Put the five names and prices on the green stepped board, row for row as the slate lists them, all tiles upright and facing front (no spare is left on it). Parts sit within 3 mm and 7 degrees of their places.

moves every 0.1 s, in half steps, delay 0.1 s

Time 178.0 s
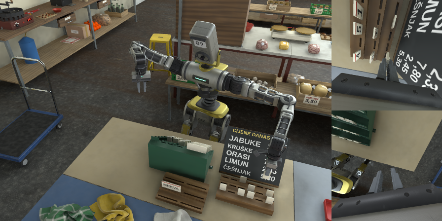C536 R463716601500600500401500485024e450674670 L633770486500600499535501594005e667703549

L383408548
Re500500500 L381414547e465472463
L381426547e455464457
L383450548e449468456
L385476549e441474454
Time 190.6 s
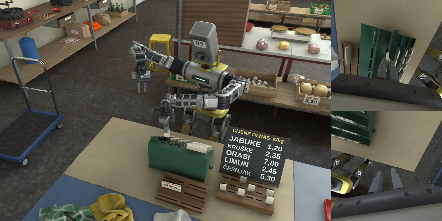C536 R463716601500600500401500485024e450674670 L501749541500600500535500594005e573687534

L500524500
L500510500
hold
hold
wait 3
L503498499
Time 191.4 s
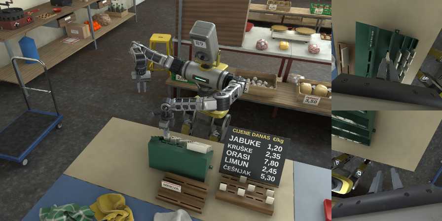C536 R463716601500600500401500485024e450674670 L501754541500600500535500594005e573690533

hold
hold
hold
L500514500
L500526500
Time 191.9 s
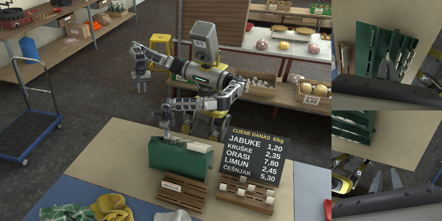C536 R463716601500600500401500485024e450674670 L502754541500600500535500594005e573690533

L499526502
L499520502
L500518500
L501518498
L501516498
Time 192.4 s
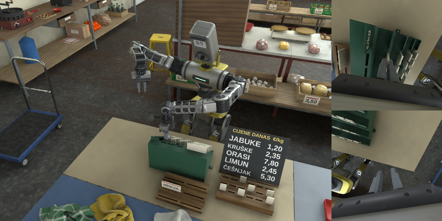C536 R463716601500600500401500485024e450674670 L501760541500600500535500594005e572693533

L500512500
hold
hold
L500502500500500500519
hold
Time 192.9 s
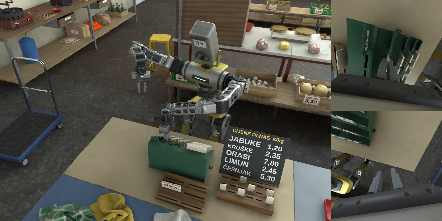C536 R463716601500600500401500485024e450674670 L501762541500600500535500594023e572694533

hold
hold
L500496500
L500488500
L500474500
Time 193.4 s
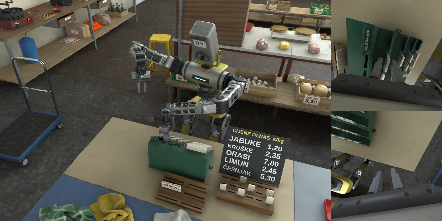C536 R463716601500600500401500485024e450674670 L501762541500600500535500594024e572694533

L501446498
L506420497e510454503
L522420485
L541436470
L567464452
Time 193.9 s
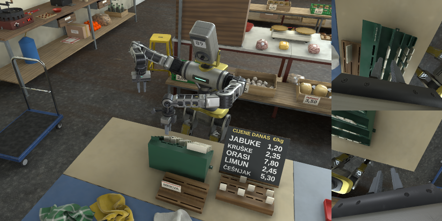C536 R463716601500600500401500485024e450674670 L505745538500600500535500594024e575686533

L586486437
L593498432e592498472
L593500432e593498480
L595500433e590504485
L596500431e589508491
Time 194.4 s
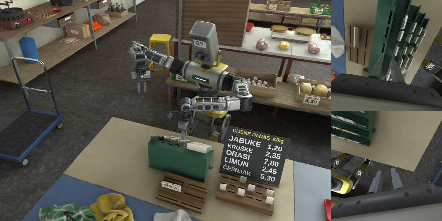C536 R463716601500600500401500485024e450674670 L531742519499600500535500594024e603684525

L596500431e582510496
L594500430e579510502
L594500430e574510506
L594502430e566510508
L596506431
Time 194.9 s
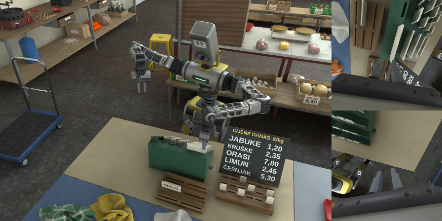C536 R463716601500600500401500485024e450674670 L554742502499600500535500594024e621687525

L596516431
L594546430
L594576430
L594602430e532536508
L593614432e517536502
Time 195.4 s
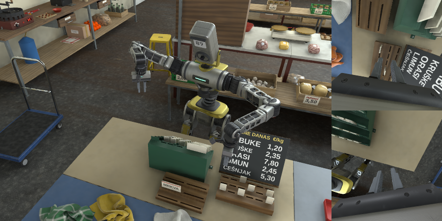C536 R463716601500600500401500485024e450674670 L580754483500600501535500594024e636694528

L586612437e508536502
L577600446
L550568461
L525536479
L507512492
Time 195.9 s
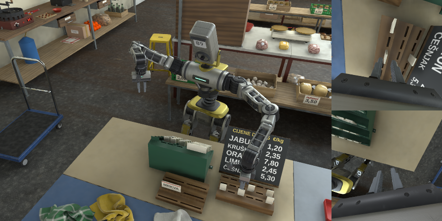C536 R463716601500600500401500485024e450674670 L600779469500600501535499594024e637703528

hold
L498500499
hold
L498502499
L498518499
L500534500
L500540500
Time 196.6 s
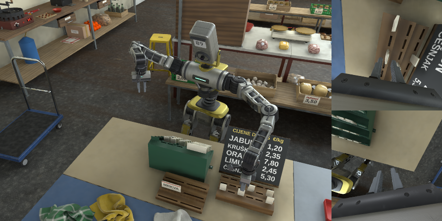C536 R463716601500600500401500485024e450674670 L600782469500600500535500594024e636706527

L500536500
L500524500
L500512500498500499476
hold
L500502500500500500500
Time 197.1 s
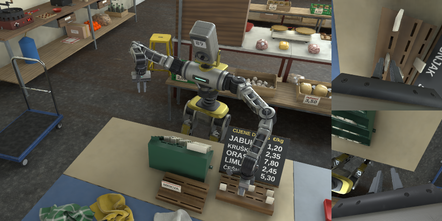C536 R463716601500600500401500485024e450674670 L600789469500600500535500594005e634708527

hold
hold
L500500500
L500496500
L500488500
L500474500
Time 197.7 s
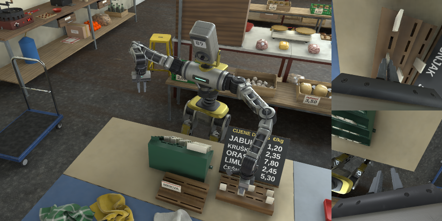C536 R463716601500600500401500485024e450674670 L600789469500600500535500594005e635708527

L497444501
L494412503
L478390515e515454506
L454380530e509450505
L427378547e498450504
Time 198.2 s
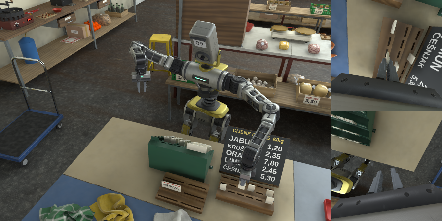C536 R463716601500600500401500485024e450674670 L598771470500600500535501594005e638701528

L406378561
L396378567
L393382567
L393398567
L395420568e433452493
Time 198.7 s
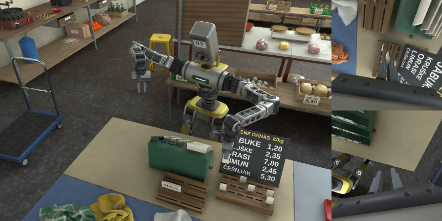C536 R463716601500600500401500485024e450674670 L571734488500600499535501594005e629686527

L395454568
L393480567
L394498566
L394500566e420488500
L396502567e417484507
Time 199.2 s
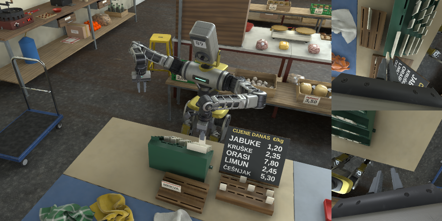C536 R463716601500600500401500485024e450674670 L545726504501600500535500594005e613680526

L401504565e416488512
L420518552e431500510
L442538537
L470564518
L490578506
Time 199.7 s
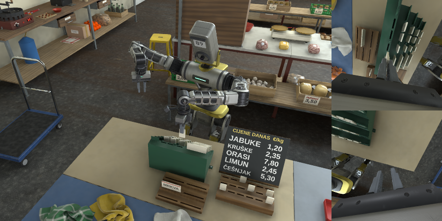C536 R463716601500600500401500485024e450674670 L520731520500600500535500594005e592681528

L498562499
L500536500
L500514500
L502504501
hold
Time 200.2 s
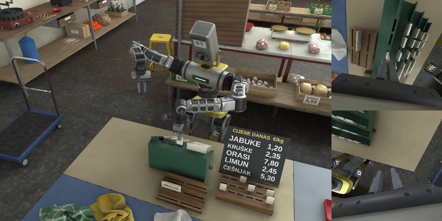C536 R463716601500600500401500485024e450674670 L520743520500600500535500594005e592686526

L500500500
L500502500
L500512500
L500524500
L500524500e503504499
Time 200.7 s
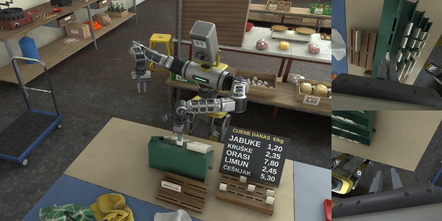C536 R463716601500600500401500485024e450674670 L520746521500600500535500594005e592687526

L500520500
L500518500
L500518500
L500514500
L500510500
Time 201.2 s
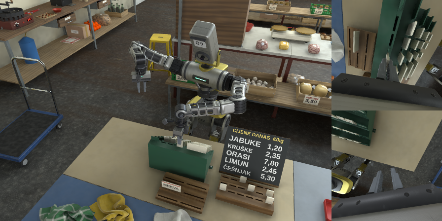C536 R463716601500600500401500485024e450674670 L520750520500600500535500594005e592688526

hold
hold
hold
L500504500500500500519
hold
L500502500
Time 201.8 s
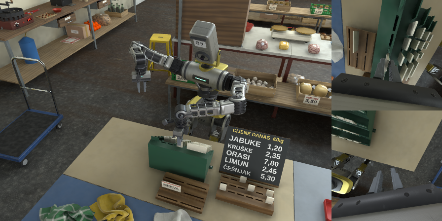C536 R463716601500600500401500485024e450674670 L520752521500600500535500594024e592689526

hold
L500492500
L500482500
L500462500
L500440500
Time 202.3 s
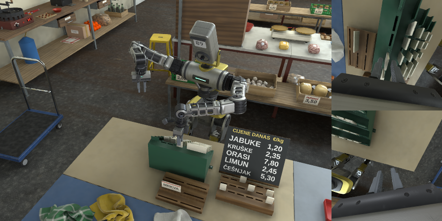C536 R463716601500600500401500485024e450674670 L520749521500600500535500594024e592688526

L504442497
L511464492
L530486478e529490497
L557496458e552494492
L580500441e569500490
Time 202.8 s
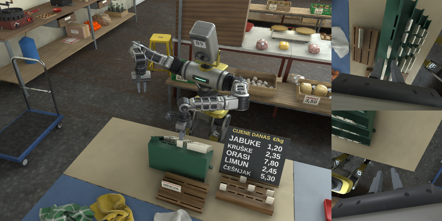C536 R463716601500600500401500485024e450674670 L527739516500600500535500594024e598683526

L592500431
L595506429
L595516429
L596542427e568524500
L596576427e561536501
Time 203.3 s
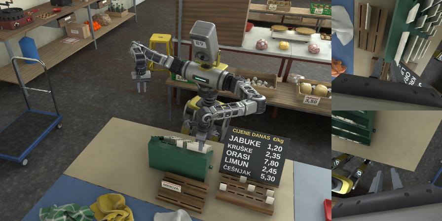C536 R463716601500600500401500485024e450674670 L550741498500600500535500594024e615686524

L595602429e554548502
L593616429e540552501
L582616437e526544503
L565610451
L541584470
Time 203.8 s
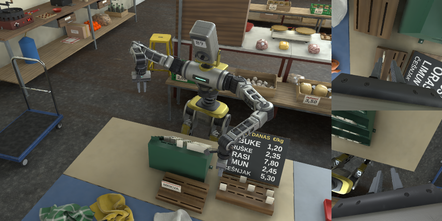C536 R463716601500600500401500485024e450674670 L575773479500600500535500594024e628700525

L517550486
L503522495
L498506499
hold
hold
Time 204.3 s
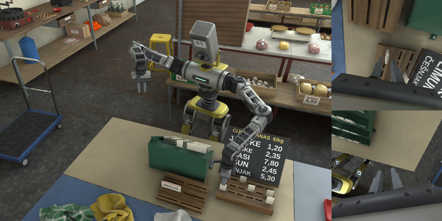C536 R463716601500600500401500485024e450674670 L578780477500600500535500594024e628704525

L500500500
L500510500
L502528501
L500538500
L500538500
L500530500
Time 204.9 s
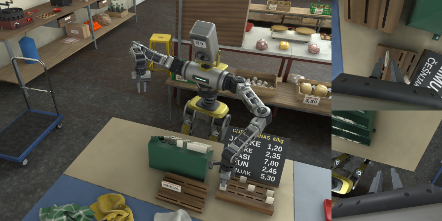C536 R463716601500600500401500485024e450674670 L578785477500600500535500594024e627706524

L500518500
L500506500500500500476
L500502500
hold
hold
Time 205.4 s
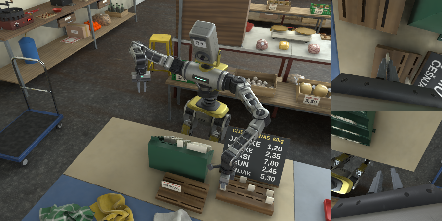C536 R463716601500600500401500485024e450674670 L578789477500600500535500594005e626708524

L500500500
L500498500
L500492500
L500484500
L500460500
L499426502e515464501
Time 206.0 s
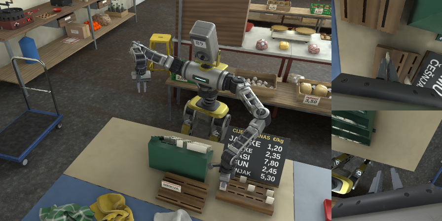C536 R463716601500600500401500485024e450674670 L578786477500600500535500594005e626707524

L488400509e512454502
L469384520e505452503
L447378535e489452499
L425376551e473446499
L410380561
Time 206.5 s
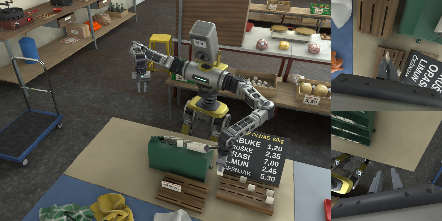C536 R463716601500600500401500485024e450674670 L567754484500600500535500594005e626693525

L409388564
L408408562
L408442562e434466501
L407470563e433476502
L407490563e429484505
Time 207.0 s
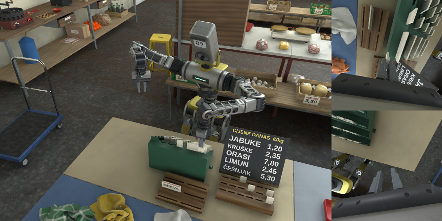C536 R463716601500600500401500485024e450674670 L542733502500600500535500594005e610682525

L408500562e425492508
L408500562e424494511
L407500563e421496516
L409500563e418496522
L420502555e428498525
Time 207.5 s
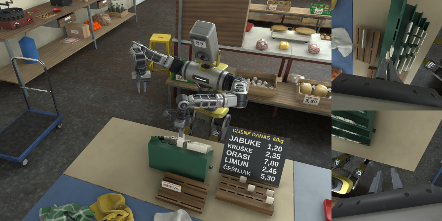C536 R463716601500600500401500485024e450674670 L517733519501600500535500594005e588681529

L439500542
L462502525
L483502511
L495516502
L500540500
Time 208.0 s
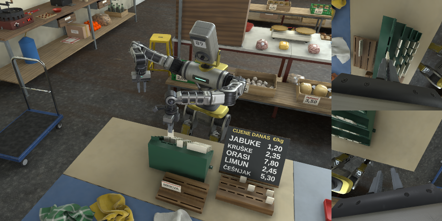C536 R463716601500600500401500485024e450674670 L507733525500600500535500594005e579681532

L501552498500502500500
L501542498
L500526500
hold
hold
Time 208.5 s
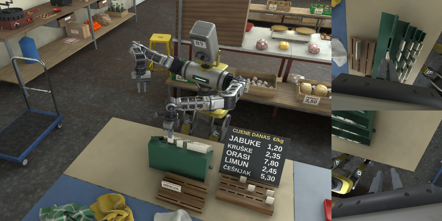C536 R463716601500600500401500485024e450674670 L507743525500600500536500593005e579686531

hold
L500512500
L498524499
L498526499e500506500
L500520500
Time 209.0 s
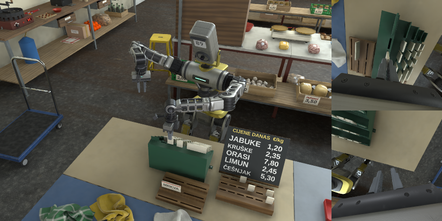C536 R463716601500600500401500485024e450674670 L507747525500600500536500593005e579688531

L500518500
L500518500
L500514500
L500510500
L500510500
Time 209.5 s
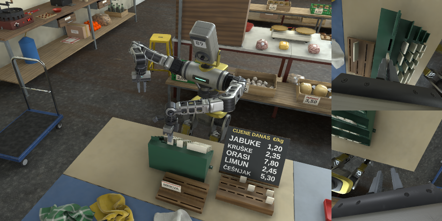C536 R463716601500600500401500485024e450674670 L507750525500600500536500593005e579689530

hold
hold
L500510500500500500519
hold
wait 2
L500492500
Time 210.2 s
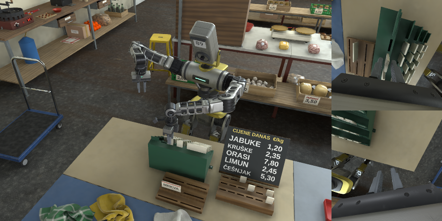C536 R463716601500600500401500485024e450674670 L507752525500600500536500593024e579690530

L500482500
L500460500
L502434501
L514426494
L538442484e538468493
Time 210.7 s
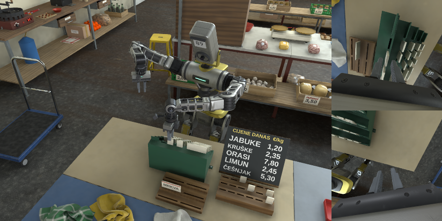C536 R463716601500600500401500485024e450674670 L507741525500600500536500593024e580684531

L566468470e564476482
L593488459e590490476
L609498454e604500476
L614500452e611506483
L614500452e605508491
